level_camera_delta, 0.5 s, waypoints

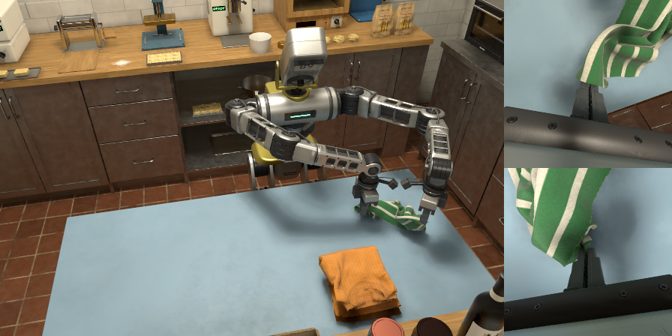R 368 1082 1114, 0 100 0, 10 0 -100, 3. L 536 1012 1002, 0 100 0, 49 0 87, 2. Base. Camera 1932, -2 62 79, 100 2 0

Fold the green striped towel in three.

R468459493501521500502 L488469511500480500499
